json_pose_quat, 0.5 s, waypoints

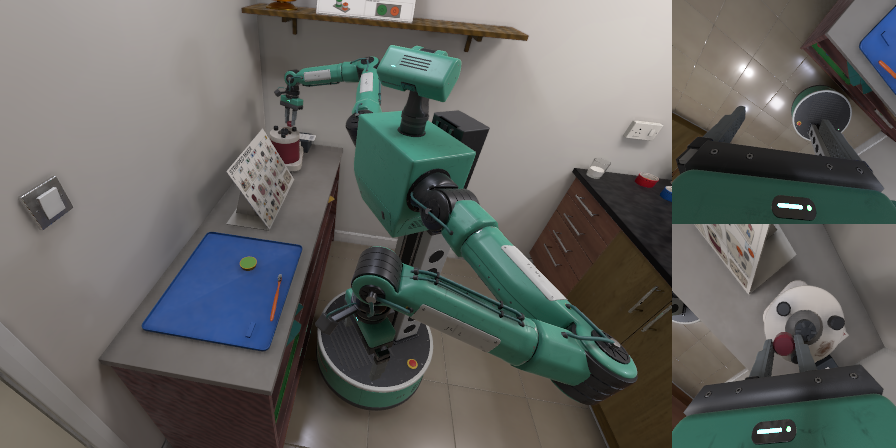R 195 -820 258, 13 7 -99, 56 -83 1, 30. L 389 448 314, 0 0 -100, 0 -100 0, 110. Base. Camera 598 732 900, -32 -71 -63, -93 36 7
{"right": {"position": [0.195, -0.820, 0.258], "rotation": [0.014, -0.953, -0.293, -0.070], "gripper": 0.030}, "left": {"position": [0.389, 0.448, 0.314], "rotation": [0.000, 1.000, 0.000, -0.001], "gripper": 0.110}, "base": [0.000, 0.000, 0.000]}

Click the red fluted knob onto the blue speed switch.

{"right": {"position": [0.141, -0.937, 0.228], "rotation": [0.012, -0.985, -0.149, -0.086], "gripper": 0.000}, "left": {"position": [0.389, 0.447, 0.314]}}
